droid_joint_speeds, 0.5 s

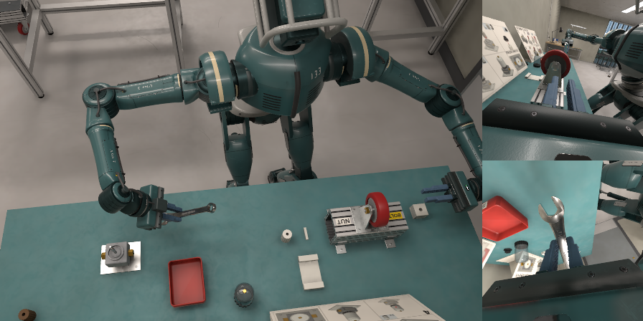R joints 69 95 -69 100 -50 83 109, 361 -405 152, 7 62 -78, -96 25 11, 18. L joints 62 56 -67 54 -12 101 -100, 490 307 177, -12 -99 3, -99 12 -2, 17. Torso joints 330. Base. Camera 778 -345 1204, -45 14 -88, 25 97 2

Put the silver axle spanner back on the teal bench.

[0.04, 0.22, -0.08, -0.31, -0.38, 0.17, -0.45, 1.00, 0.00, 0.00, 0.00, 0.00, 0.00, 0.00, 0.00, 0.84, 0.000, 0.000, 0.000, 0.000]
